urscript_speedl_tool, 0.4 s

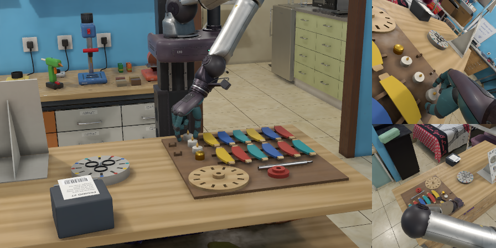R -10 538 1569, -1 100 -1, -84 -1 -54, 28, tips 15 17 124, 15 76 125, 6 43 74, -10 40 66, -21 39 60. Base. Camera 561, -1 30 95, 100 3 0

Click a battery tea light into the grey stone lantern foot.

speedl(in_tool([0.002, -0.002, -0.018, 0.00, 0.00, 0.00]), a=5)
rq_move(179)
set_thumb([0.000, 0.000, 0.000])
set_index([0.000, 0.000, 0.000])
set_middle([0.000, 0.000, 0.000])
set_ring([0.000, 0.000, 0.000])
set_little([0.000, 0.000, 0.000])
set_base([0.000, 0.000, 0.000])
